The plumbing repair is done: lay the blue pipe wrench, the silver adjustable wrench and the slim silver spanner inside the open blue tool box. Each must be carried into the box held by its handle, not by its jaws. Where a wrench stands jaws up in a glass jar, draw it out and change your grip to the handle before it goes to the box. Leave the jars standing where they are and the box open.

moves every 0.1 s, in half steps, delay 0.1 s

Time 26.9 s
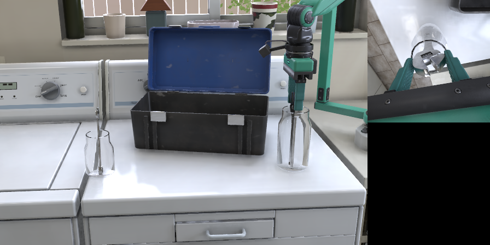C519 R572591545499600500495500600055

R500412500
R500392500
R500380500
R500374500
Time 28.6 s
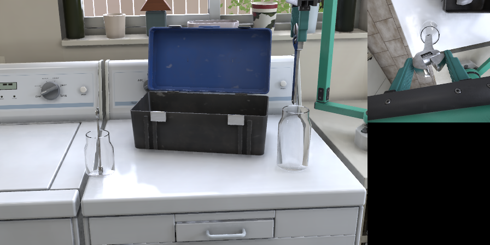C519 R569548544497600499494501600055

R374512459490488522500
R364528459489486524500
R361542457491486526500
R363554457491484526500
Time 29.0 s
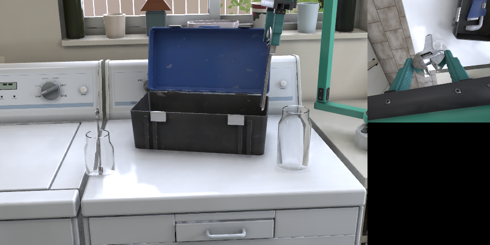C519 R548551537486599493486506599055

R366562458493484525500
R368568459493482525500
R371572461495482525500
R371574461496482526500
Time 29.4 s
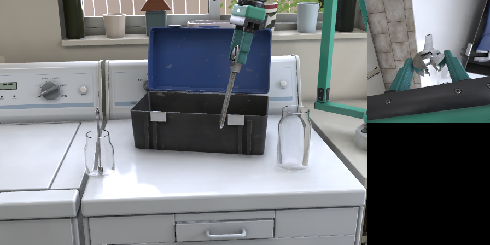C519 R527562531474596487476506597055

R371574463496482526500
R371574463496482528500
R376576463496482528500
R385582467498484528500
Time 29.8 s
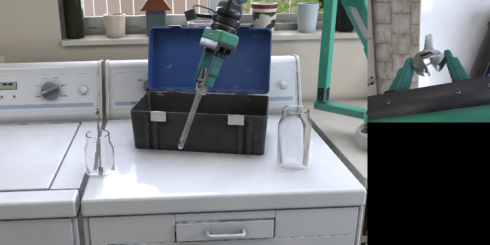C519 R507574525462591482466504594055

R404590473499486525500
R451592490500490519500
R500592508
R545582524501496504500
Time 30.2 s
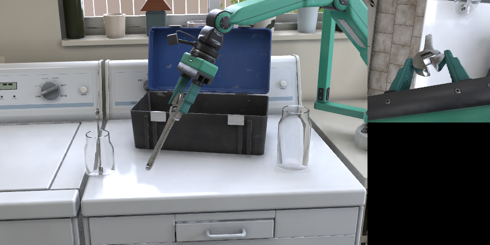C519 R496589522453586479460501592055

R571572534503498497500
R585568538507500487500
R587568538510500478500
R580572534512500471500
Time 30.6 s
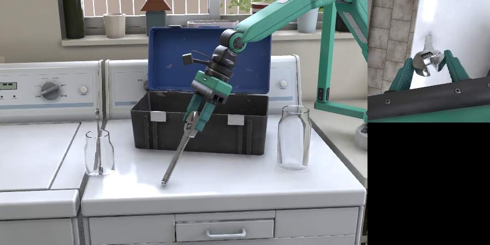C519 R508600527457588481459500591055

R571578534517500466500
R559580530516500464500
R554584525516500464500
R544584522516500464500
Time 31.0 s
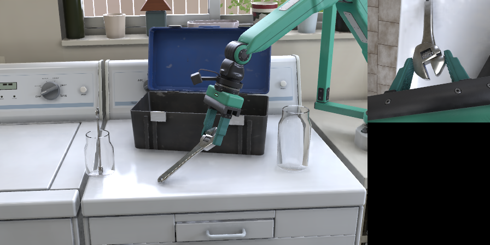C519 R518613532474596489459500591055

R539586517516500464500
R532586515515500466500
R524584511512500471500
R517574507510502478500
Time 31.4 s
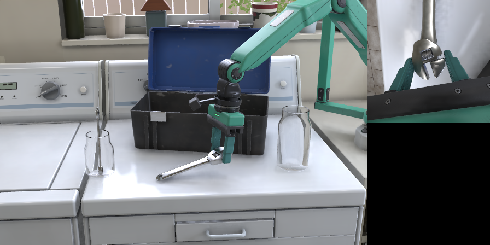C519 R524626535493600497459500591054

R510558505508502485500
R505536503
R503518501503500495500
hold
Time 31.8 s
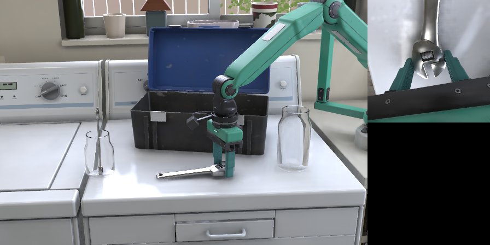C519 R525634535499600500459500591054

R500502500
hold
hold
R500500500500500500518
hold
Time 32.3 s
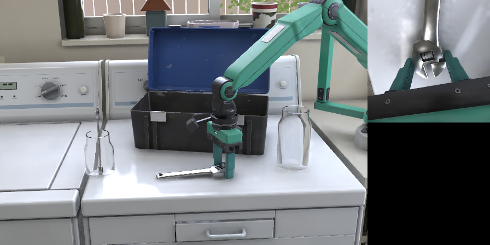C519 R525634535500600500459500591054

hold
hold
R500496500
R496476499
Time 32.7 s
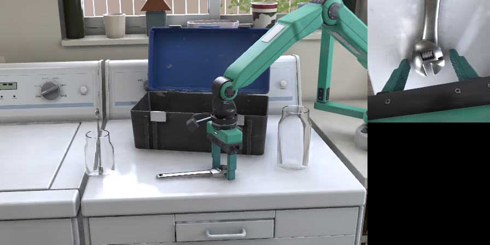C519 R525634535500600500459500591072

R487452498500502500495
R462434493500506500500
R440430489500512500483
R419444483500520500500
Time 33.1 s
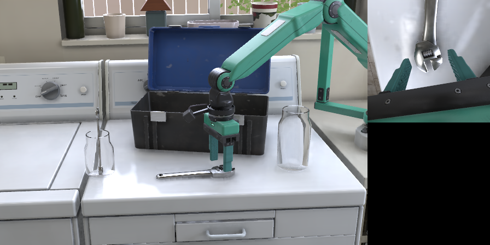C519 R521626534500600500462500592055

R409464482500528500494
R416482484500530500500
R429492486500528500500
R455496491
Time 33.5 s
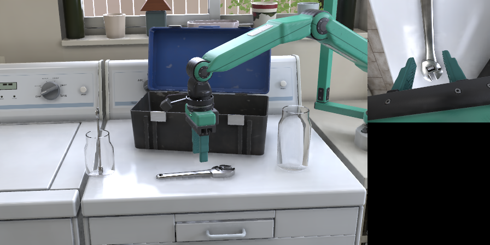C519 R507621532500600500476500597049

R475498495
hold
hold
hold
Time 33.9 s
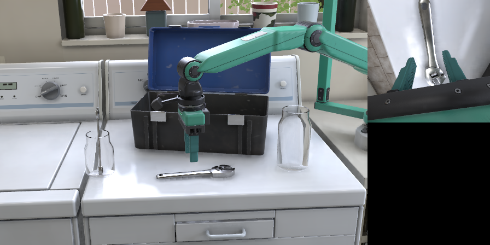C519 R504621531500600500480500598049

hold
R499528503500506500500
R499554504500512500500
R498572507500516500500
R498570507500516500500
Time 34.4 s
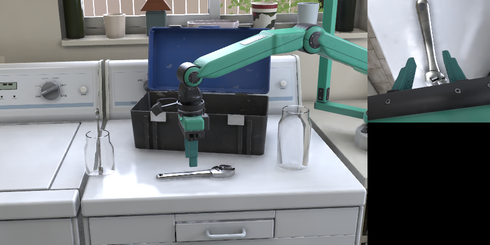C519 R504627532500600500485500599049

R499554504
R501536502
hold
R500508500
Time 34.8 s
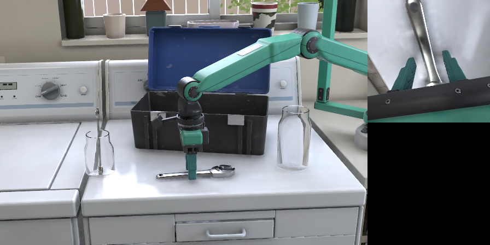C519 R504634532500600500489500599049

hold
R500502500500500500460
R500500500500500500460
R500500500500500500460
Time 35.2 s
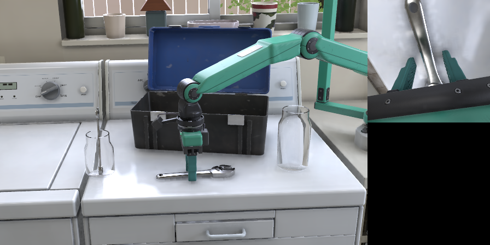C519 R504634532500600500489500599032

R500500500500500500468
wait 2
R500496500
R500478500
R500454500
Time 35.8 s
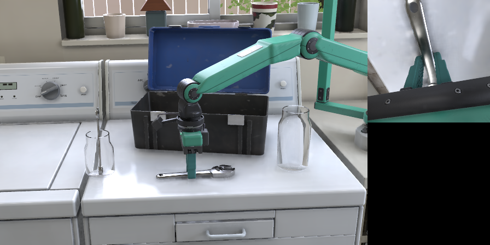C519 R504634532500600500489500599021

R500428500
R500414500
R500418500
R500432500
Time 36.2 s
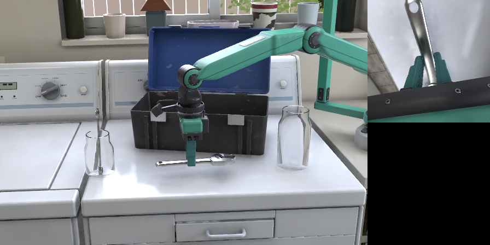C519 R504622532500600500489500599021

R500456500
hold
hold
hold
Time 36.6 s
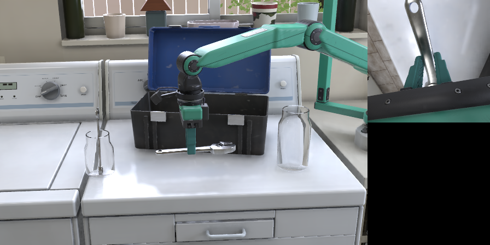C519 R504617532500600500489500599021

R500496500
hold
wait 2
R504472520500498500500
R508446539501496497500
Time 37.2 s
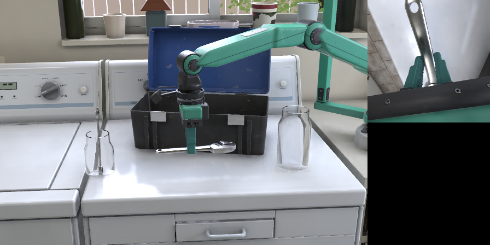C519 R504616533500600500489500599021

R512420565501492496500
R515410581502490493500
R516410598501490496500
R517418610501490496500
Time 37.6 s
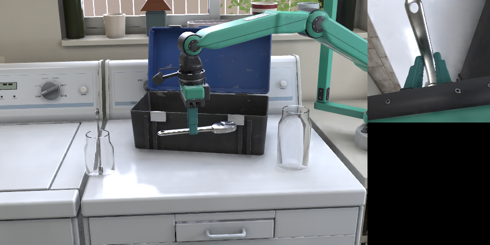C519 R506603544502600501484500599021

R517438622500492500500
R518458631499492503500
R517480635499494504500
R515496638500496506500
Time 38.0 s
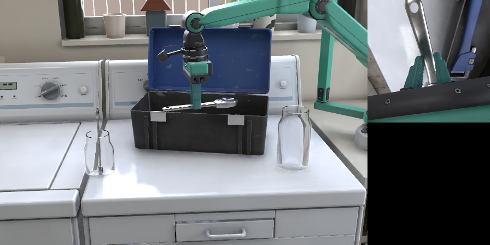C519 R508595565501600500480500598021

R514514638499498504500
R511528637499498504500
R509546631500496500500
R509560623
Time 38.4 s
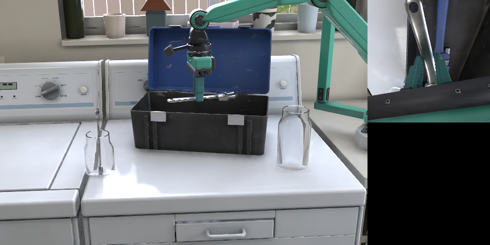C519 R510599586498600500478500598021

R507582603501496497500
R506598580501496497500
R503610549
R502612527499498498500
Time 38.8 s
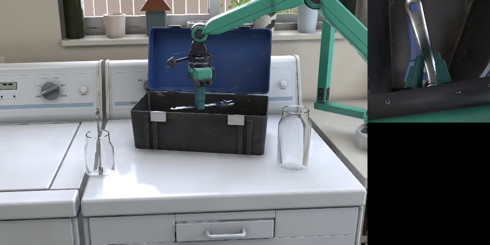C519 R511614601499600500476500597021

R501604510
R501588504
R501570502
R500552500
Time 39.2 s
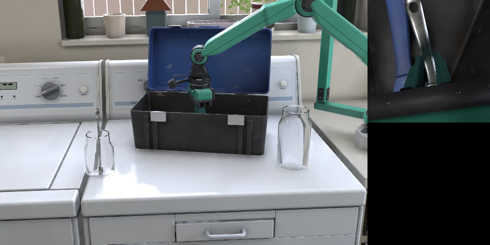C519 R511629602499600500476500597021

R500532500
hold
hold
hold
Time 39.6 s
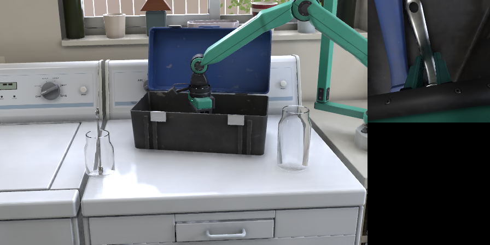C519 R511633602499600500476500597021

hold
R500500500500500500510
hold
hold
hold
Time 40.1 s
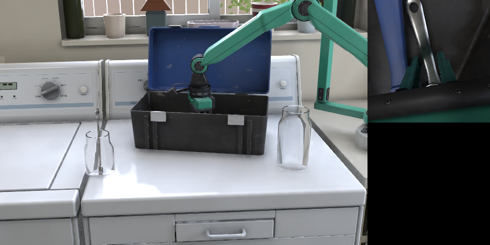C519 R511633602499600500476500597031

R502484499
R502452499
R499414498
R497386497501500502500
R486374488501500510503
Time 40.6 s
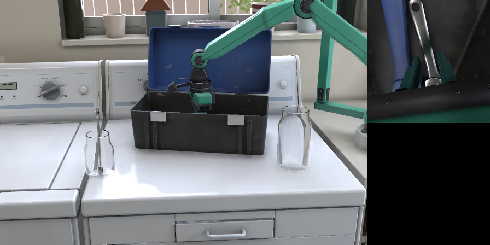C519 R511625602499600500476500597031

R469378474500502521500
R452396459500502534503
R438420448500502542500
R429440440498502547500
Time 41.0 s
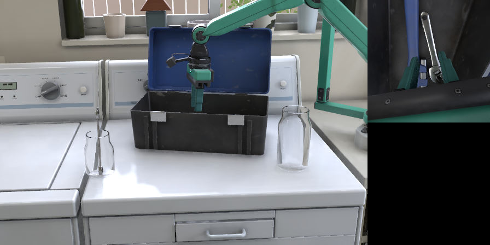C519 R506606598487599500477497597035

R425452435496502547500
R424458431494502548505
R425462427492502549500
R427466426490500549500
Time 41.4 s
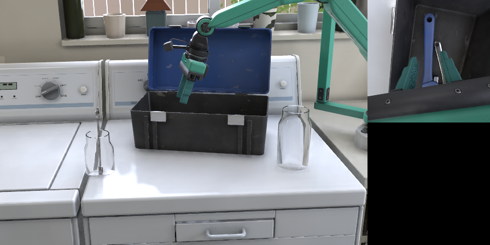C519 R494599588462593499479493598040

R429470426490500549500
R432474423488500550504
R434476422486500548500
R435478420484500549500
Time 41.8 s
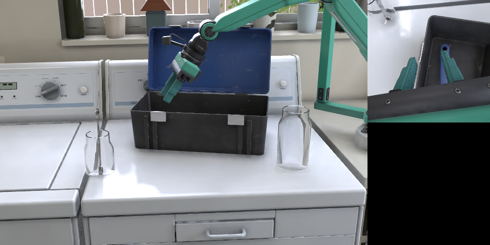C519 R482594576439579494481493598044

R435478420483498547500
R437480417483498547504
R437480419481498546500
R435482418479498546503
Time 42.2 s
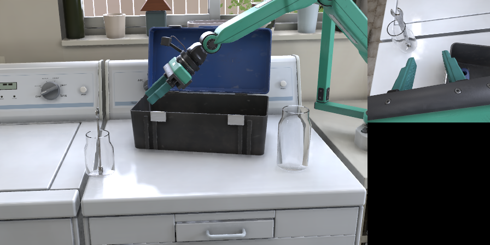C519 R472591563421560487482497598048

R429486419479496546500
R427494426483496539500
R426504445487498527500
R439510465
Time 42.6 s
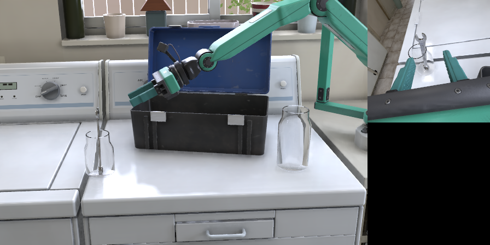C519 R461589551410538481480503598051

hold
R483506493
hold
R497502499
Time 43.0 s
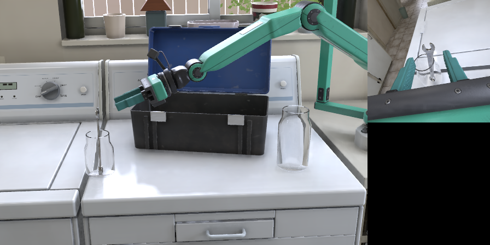C519 R455590548408534479480505598051

hold
hold
hold
R482506497
R466514492
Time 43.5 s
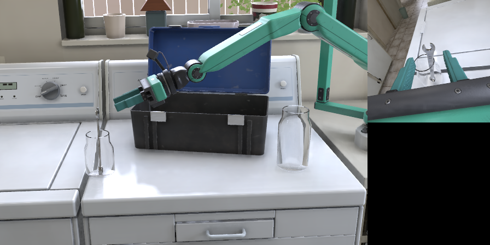C519 R454590548408534479480505598051

R450520488
R444520488
R446520489
R453518490
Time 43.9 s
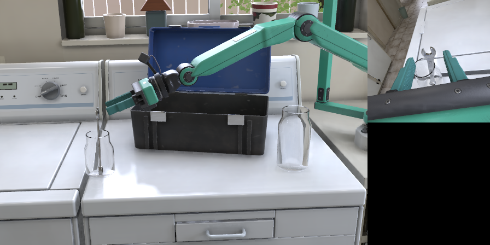C519 R447593546408534479480505598051

R466514492
R477508494
hold
R493502498
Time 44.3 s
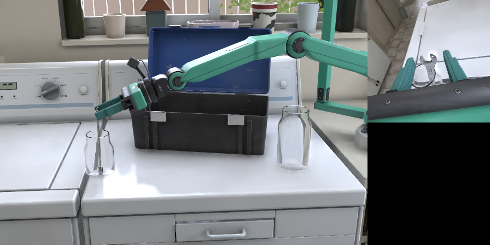C519 R441595545408534479480505598051

hold
R498500501500500500460
R500500500500500500460
R500500500500500500460
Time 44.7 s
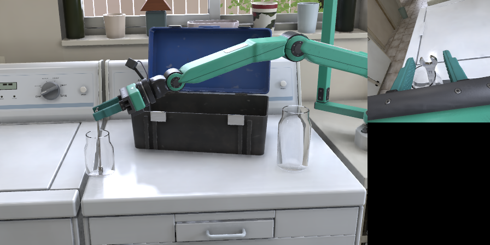C519 R440595545408534479480505598050

R500500500500500500460
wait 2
R500494500
R500472500
R500444500499500503500
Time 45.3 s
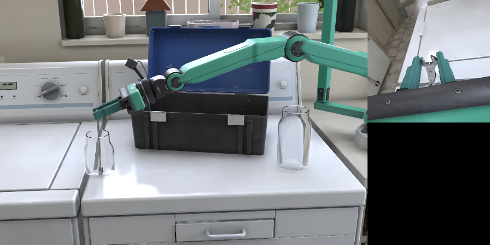C519 R440595545408534479480505598029

R500414500499500504500
R500396500499500504500
R501386502499500504500
R501382502499500504500
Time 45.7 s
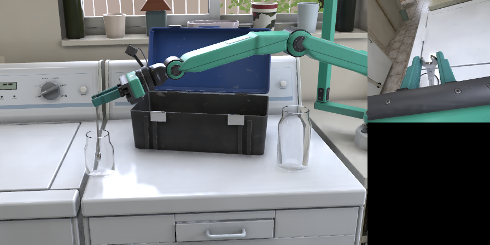C519 R440582545408532479480505598029

R501396502499500504500
R500412500499500504500
R502444499
R502470499499500503500
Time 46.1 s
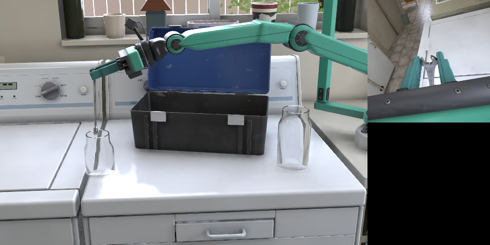C519 R441566545407530479480505598029

hold
hold
hold
hold
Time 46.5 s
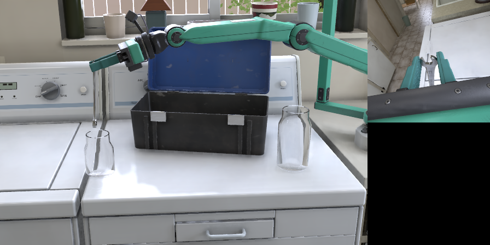C519 R441563545407529479480505598029

R520494496501500489500
R543492491501498477500
R571492486501498464500
R588504485503498455500
R598516484504498453500
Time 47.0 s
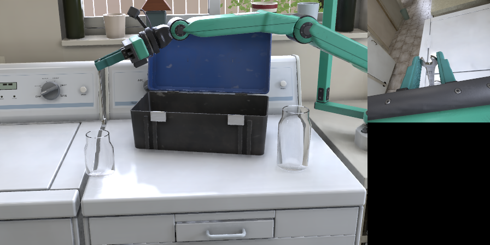C519 R448563544411541479480507598029

R600530484505498450500
R597544482507500448500
R595556483507500448500
R593566484507500448500
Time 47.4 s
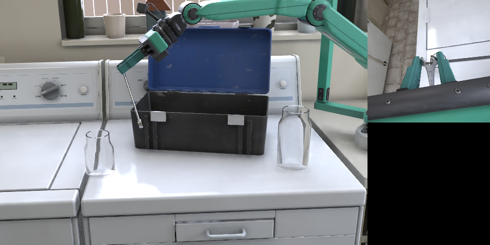C519 R463567541426564480482509598029

R593572484509500449500
R594574486509500449500
R594578486511502448500
R592580486511502448500
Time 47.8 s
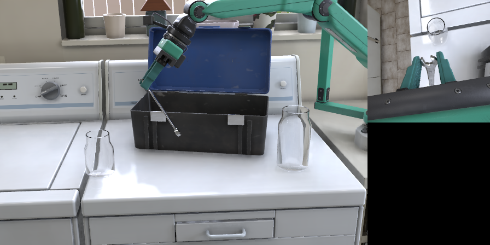C519 R478578539446583484484510598029

R592582486513502448500
R590582487514500450500
R590582487516500449500
R586588488516502451500
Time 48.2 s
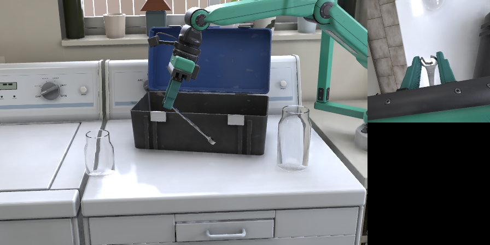C519 R492591537471595490487507599029

R580592488515502453500
R558600490513502462500
R533608492511502474500
R506612494505500484500
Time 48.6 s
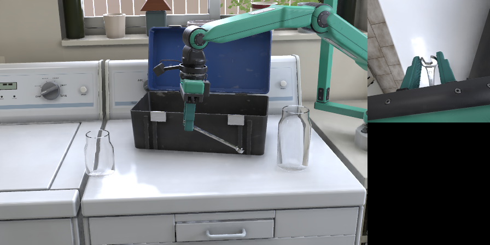C519 R504606535495600498489502599029

R488610495
R478604496
R476596497
R481582500
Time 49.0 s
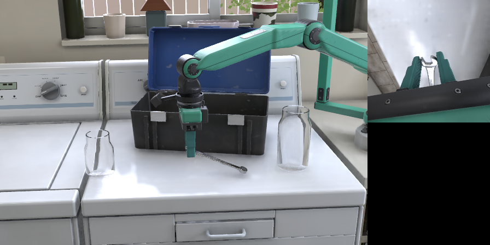C519 R503624534500600500489500599029

R487566500
R494542500
hold
hold
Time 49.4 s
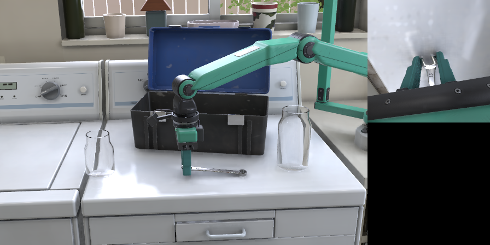C519 R501634534500600500490500599029

hold
hold
R500500500500500500516
hold
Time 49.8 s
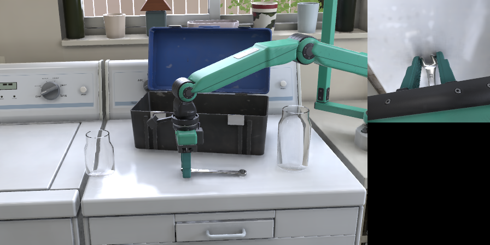C519 R501634534500600500490500599037

hold
hold
R500494500
R506470500
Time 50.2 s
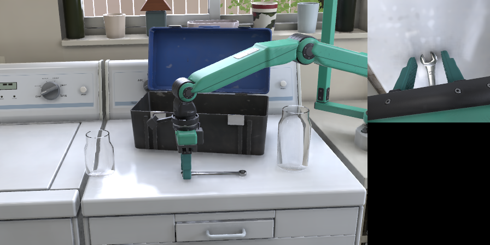C519 R501634534500600500490500599045

R516442499500502500500
R541432498500506500497
R568434498500512500500
R585450497500516500500
